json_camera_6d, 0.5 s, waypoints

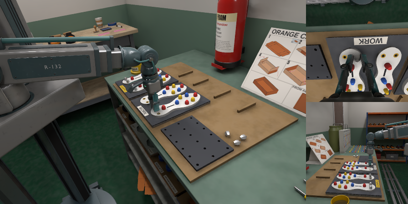R 6 18 843, 12 83 54, -45 -44 78, 23. Base. Camera 525, -12 -83 -54
{"arm": {"position": [0.006, 0.018, 0.843], "rotation": [-0.883, 0.342, -0.322, -0.453, -0.437, 0.777], "gripper": 0.023}, "base": [0.000, 0.000, 0.000]}

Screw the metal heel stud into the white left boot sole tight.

{"arm": {"position": [0.006, 0.018, 0.843], "rotation": [0.100, 0.531, -0.841, -0.988, 0.156, -0.018], "gripper": 0.023}, "base": [0.000, 0.000, 0.000]}
